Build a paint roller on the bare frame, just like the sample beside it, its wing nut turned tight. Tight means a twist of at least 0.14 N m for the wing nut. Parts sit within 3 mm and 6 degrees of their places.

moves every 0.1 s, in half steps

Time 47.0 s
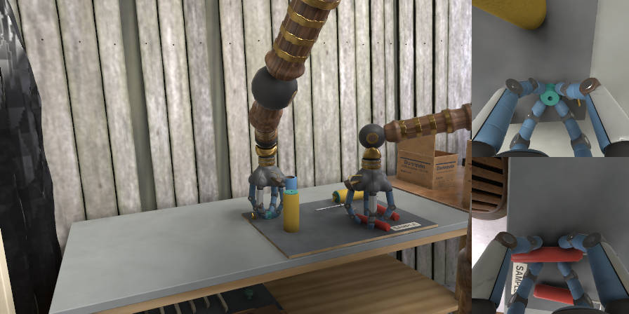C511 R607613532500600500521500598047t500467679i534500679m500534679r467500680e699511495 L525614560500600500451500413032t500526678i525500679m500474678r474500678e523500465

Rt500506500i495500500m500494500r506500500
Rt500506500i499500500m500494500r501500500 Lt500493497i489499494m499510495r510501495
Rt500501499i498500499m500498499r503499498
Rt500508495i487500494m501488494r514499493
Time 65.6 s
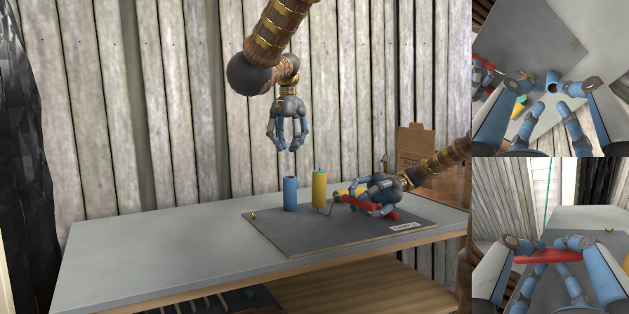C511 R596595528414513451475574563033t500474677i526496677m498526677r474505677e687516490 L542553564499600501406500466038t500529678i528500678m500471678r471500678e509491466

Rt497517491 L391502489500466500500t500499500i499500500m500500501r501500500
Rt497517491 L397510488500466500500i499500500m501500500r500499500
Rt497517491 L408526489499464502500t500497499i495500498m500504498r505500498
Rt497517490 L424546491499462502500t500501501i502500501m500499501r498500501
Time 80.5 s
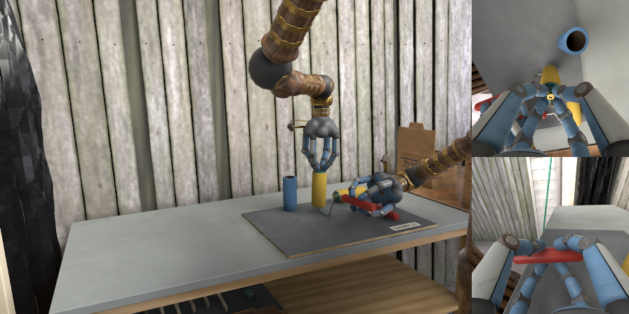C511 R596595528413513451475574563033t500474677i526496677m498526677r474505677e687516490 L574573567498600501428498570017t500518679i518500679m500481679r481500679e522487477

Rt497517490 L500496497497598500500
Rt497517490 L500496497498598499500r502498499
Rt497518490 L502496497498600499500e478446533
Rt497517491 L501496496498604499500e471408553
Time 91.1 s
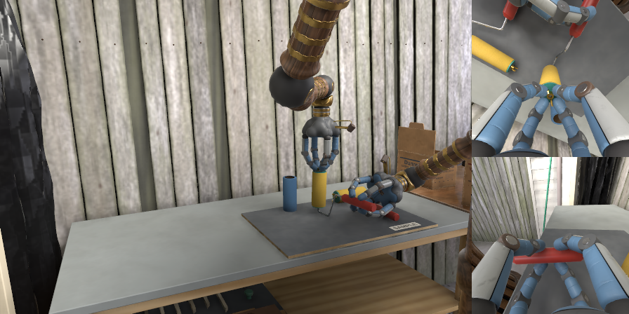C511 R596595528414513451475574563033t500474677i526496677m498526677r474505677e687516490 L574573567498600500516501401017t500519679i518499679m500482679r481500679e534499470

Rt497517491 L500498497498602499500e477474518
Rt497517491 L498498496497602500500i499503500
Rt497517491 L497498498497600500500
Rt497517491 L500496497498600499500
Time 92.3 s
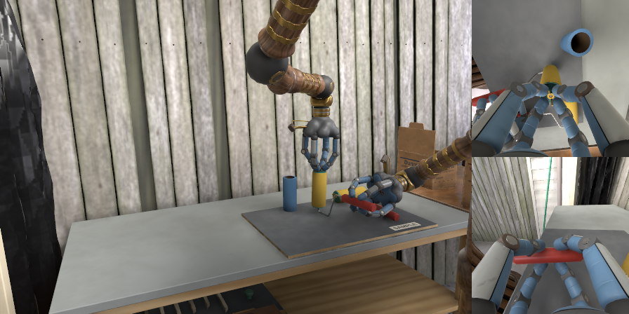C511 R596595528414513451475574563033t500474677i526496677m498526677r474505677e686516490 L574573567498600500423498564017t500519679i519501678m500482679r482500679e520484479

Rt497517490 L500496497497600500500
Rt497517491 L500496497498598499500i499500500e490472517
Rt497517491 L500496497498598499500e485456524
Rt497517491 L500496497500598500500i498500500r501498500e482426541
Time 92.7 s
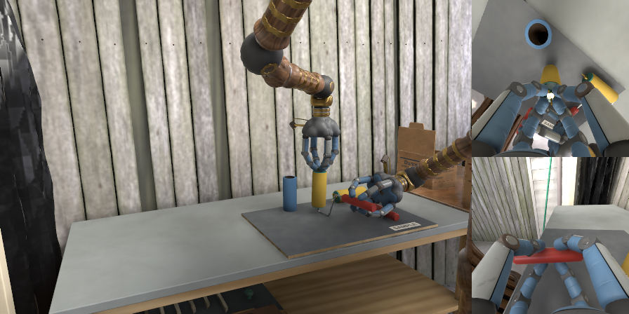C511 R596595528414513451475574563033t500474677i526496677m498526677r474505677e687516490 L574573567498600500489500599017t500519679i519500679m500482679r482500678e517477484

Rt497517491 L498498496498596499500e488426540
Rt497517491 L497486498498548499500e497480510
Rt497517490 L500464497501466498500e506550472
Rt497517490 L499462494501412498500e519582457
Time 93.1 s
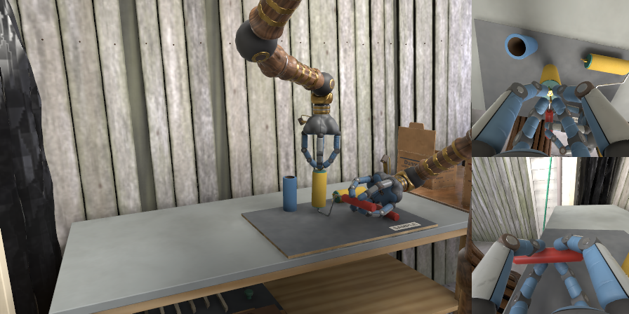C511 R596595528414513451475574563033t500474677i526496677m498526677r474505677e686516490 L574571567498600501526500597017t500519679i518500679m500482679r482499679e515472485

Rt497517490 L496482495501396498500r500501500e527566467
Rt497517491 L498498496502396501500i500499500
Rt497517491 L500500497502398501500i501499500
Rt497517491 L500500497502398501500
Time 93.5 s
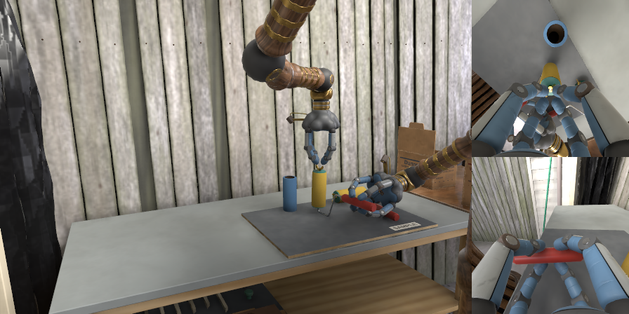C511 R596595528414513451475574563033t500474677i526496677m498526677r474505677e686516490 L574567567499600500443499582017t500519679i518500679m500482679r482499679e519484479

Rt497517491 L500498497502398501500
Rt497517491 L498498496502400501500
Rt497517491 L498500496503400500500e522520491
Rt497517491 L500500497503400500500
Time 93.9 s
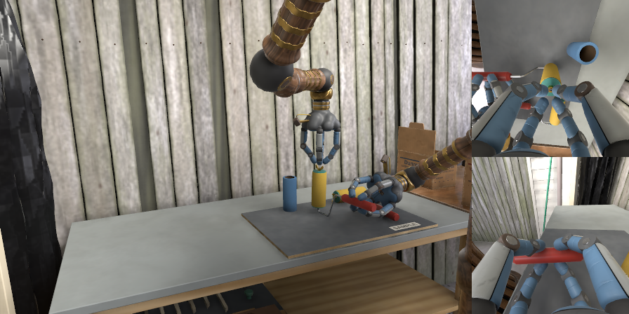C511 R596595528414513451475574563033t500474677i526496677m498526677r475505677e686516490 L574567567499600500402499518017t500519679i518500679m500482679r482500679e523490476

Rt497517490 L500498497502400501500
Rt497517490 L500498497502398501500
Rt497517490 L500498497503398500500
Rt497517491 L500500497503400500500e522516494
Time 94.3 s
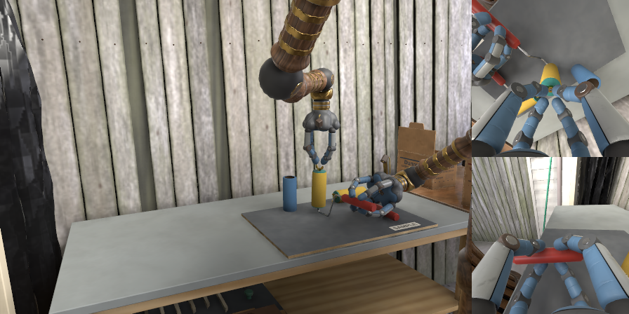C511 R596595528414513451475574563033t500474677i526496677m498526677r475505677e686516490 L574567567498600500417499444017t500519679i518500679m500482679r482500679e529495472

Rt497517491 L498500496503400500500
Rt497517491 L498498496502400501500
Rt497517491 L500498497500400500500
Rt497517490 L500498497503400500500
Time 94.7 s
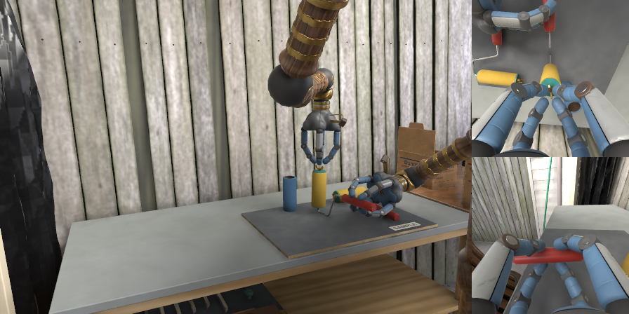C511 R596595528414513451475574563033t500474677i526496677m498526677r475505677e687516490 L574567567499600500480499402017t500519679i518500679m500482679r482500679e534499470

Rt497517490 L500498497503398500500e522510494
Rt497517491 L500498497503398500500
Rt497517491 L498498496502400501500
Rt497517491 L498500496502400501500
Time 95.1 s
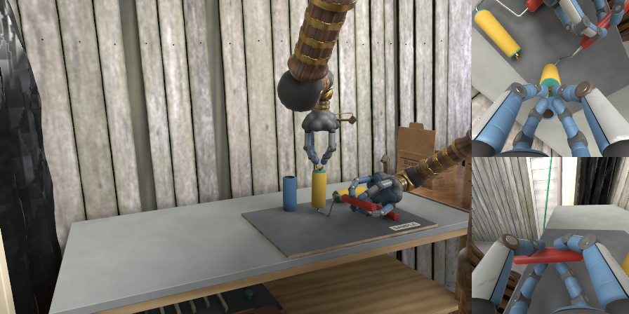C511 R596595528414513451475574563033t500474677i526496677m498526677r475505677e686516490 L574567567499600500555501416017t500519679i518500679m500482679r482500679e540502468

Rt497517491 L500510497503400500500
Rt497517490 L500530497503400500500
Rt497517490 L498534499502438501500
Rt497517491 L500526493499520502500e494496505
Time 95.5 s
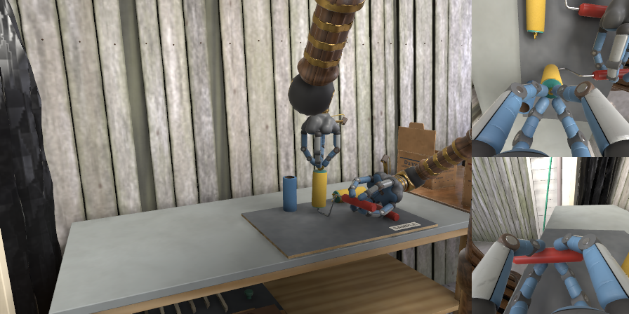C511 R596595528414513451475574563033t500474677i526496677m498526677r474505677e686516490 L574571567498600500595502468016t500519679i518500679m500483678r482500679e546504466

Rt497517491 L498510496500580500500m499498501e476490509
Rt497517491 L497498498500600500500m500499501e473486513
Rt497517491 L500498497498602499500t500499500m501499501
Rt497517491 L500496497498602499500
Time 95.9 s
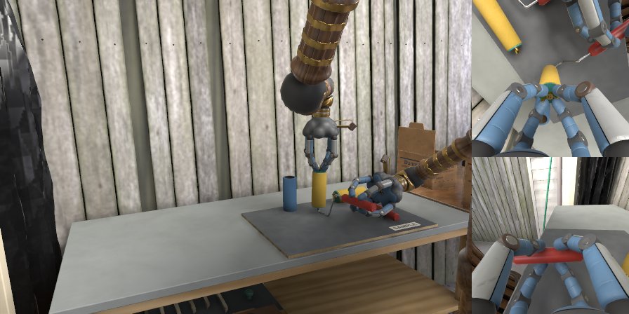C511 R596595528414513451475574563033t500474677i526496677m498526677r474505677e686516490 L574573567498600500553501415018t500519679i518500679m499481680r482500679e540503468

Rt497517491 L498496499498602499500m502500500
Rt497517491 L498498499497602500500
Rt497517491 L497498498499600502500t500499500m502501499e474478518
Rt497517491 L500498497498600499500t500498500m502501499
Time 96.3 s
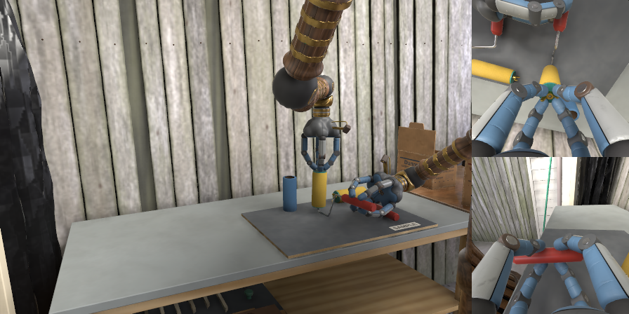C511 R596595528414513451475574563033t500474677i526496677m498526677r474505677e686516490 L574573567498600501478500402019t500519679i518500679m499481680r482500679e535500470

Rt497517491 L498496496498602499500
Rt497517491 L498498496498602499500m502501499
Rt497517491 L500498497497600500500t500499499
Rt497517491 L500498497497600500500m502502499e479472522
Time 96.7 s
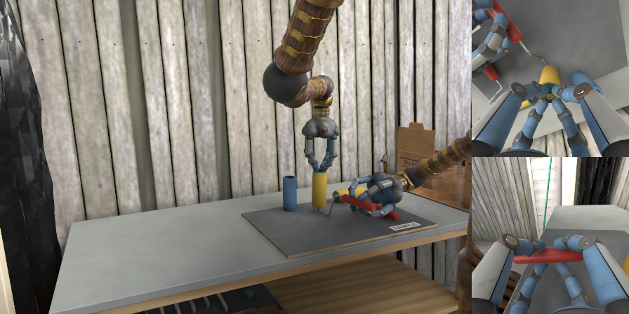C511 R596595528414513451475574563033t500474677i526496677m498526677r474505677e686516490 L574573567498600500421499438018t500518679i518500679m500480679r482500679e530496472

Rt497517491 L500498497498600499500
Rt497517491 L498496496498570499500m502502499
Rt497517491 L498496496500528500500
Rt497517491 Lt500500499
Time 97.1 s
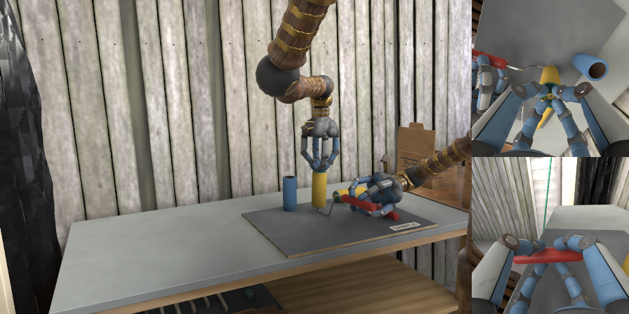C511 R596595528414513451475574563033t500474677i526496677m498526677r474505677e687516490 L574573567498600500400498494017t500518679i518500679m500481679r482500679e526493474

Rt497517491
Rt497517491 L500498497500502500500
Rt497517491 L500498497500530500500
Rt497517491 L500498497498572499500m502502500
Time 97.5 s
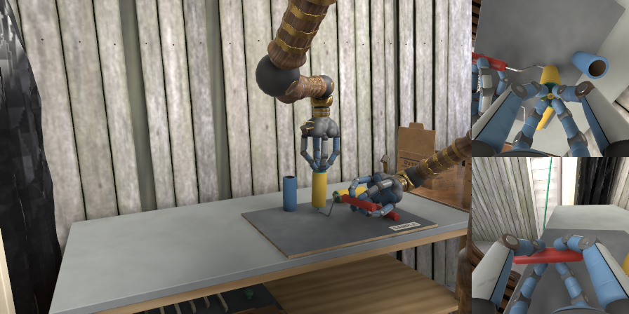C511 R596595528414513451475574563033t500474677i526496677m498526677r474505677e687516490 L574573567498600500400498498017t500518678i518500679m500482679r482500679e526492475

Rt497517491 L500498497498596499500t500499500
Rt497517491 L500498497500600500500e482470521
Rt497517491 L498498496499600502500
Rt497517491 L497496498497602500500t500499500
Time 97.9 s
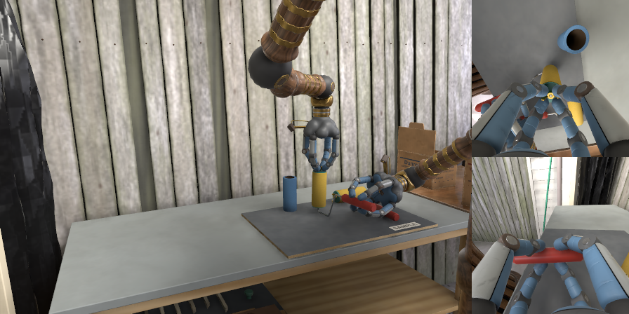C511 R596595528414513451475574563033t500474677i526496677m498526677r474505677e686516490 L574573567498600501423498564016t500518679i518500679m500483679r482500679e522487478

Rt497517491 L500496497498602499500m501500499
Rt497517491 L500498497498600499500
Rt497517491 L500498497498602499500e481448533
Rt497517491 L500496497498604499500m501500500e474410553
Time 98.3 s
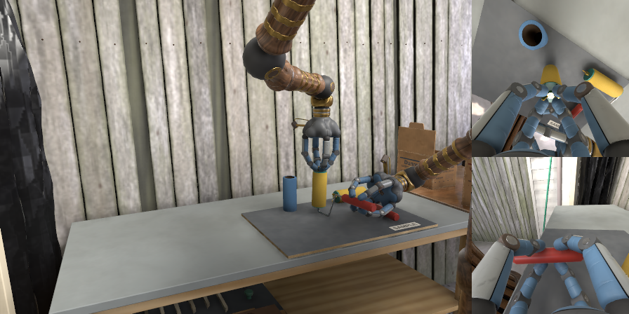C511 R596595528414513451475574563033t500474677i526496677m498526677r474505677e687516490 L574573567498600500501500600016t500518679i518500679m501482678r482500679e518479482

Rt497517491 L497488498500572500500e481422543
Rt497517491 L497468498500488500500e497502498
Rt497517491 L498460496500420497500e512560467
Rt497517491 L498476493501398498500m499500500e520558470
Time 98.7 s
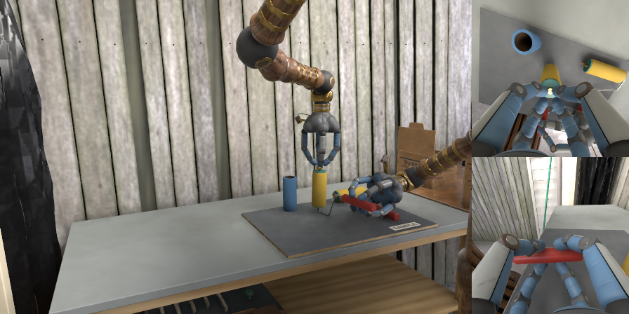C511 R596595528414513451475574563033t500474677i526496677m498526677r474505677e687516490 L574568567499600500503500600016t500518679i518500679m501482679r482500679e515476483

Rt497517491 L498494496502396501500e523536482
Rt497517491 L500500497502396501500
Rt497517491 L498500499503398500500t500501500
Rt497517491 L500500497503398500500
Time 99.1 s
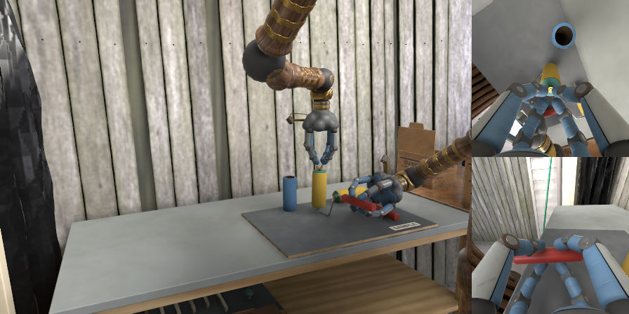C511 R596595528414513451475574563033t500474677i526496677m498526677r474505677e686516490 L574567567499600500431499572016t500518679i518500679m500482679r482500679e519484479

Rt497517491 L500498497502398501500
Rt497517491 L498498496502400501500e522518494
Rt497517491 L498498496503400500500
Rt497517491 L500498497503400500500
